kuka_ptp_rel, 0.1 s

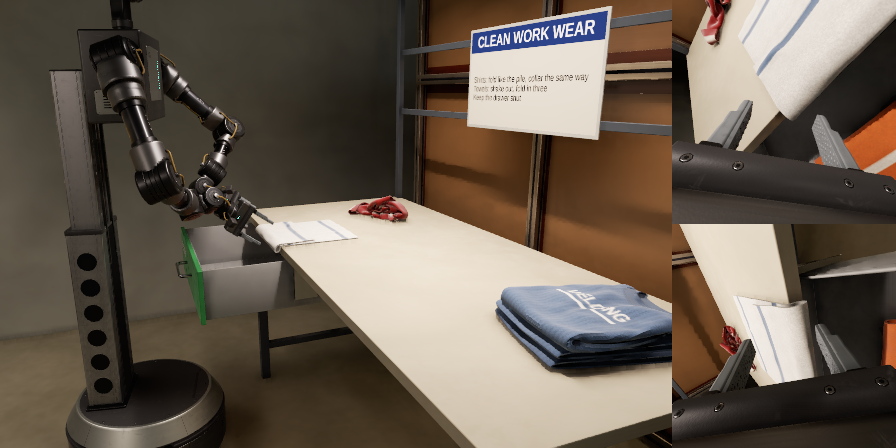R joints 19 28 -87 96 47 -44 -53, 461 -130 874, 79 17 -59, -57 -12 -81, 72. L joints 51 11 -128 97 -19 -99 90, 411 119 873, 79 17 -59, -42 -54 -73, 72. Torso joints 945. Base. Camera 432 -1898 1340, 15 96 -24, 99 -16 -1

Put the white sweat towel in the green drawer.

R: PTP_REL {A1 -0.67, A2 -0.51, A3 -0.34, A4 -1.69, A5 1.16, A6 2.41, A7 0.09}
L: PTP_REL {A1 -0.59, A2 -1.20, A3 -1.18, A4 -1.86, A5 -1.00, A6 -0.74, A7 -1.12}
